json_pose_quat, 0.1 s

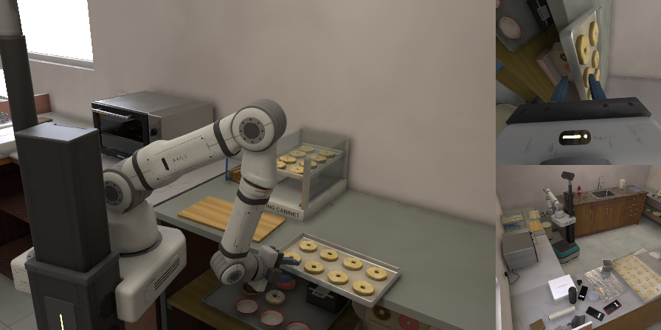R 223 -398 11, 75 -53 -39, 31 -24 92, 39. Base. Camera -822 -640 719, 88 32 -35, 34 -94 2
{"arm": {"position": [0.223, -0.398, 0.011], "rotation": [0.489, 0.744, 0.378, 0.255], "gripper": 0.039}, "base": [0.000, 0.000, 0.000]}

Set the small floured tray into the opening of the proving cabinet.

{"arm": {"position": [0.229, -0.399, 0.011], "rotation": [0.546, 0.715, 0.345, 0.268]}}
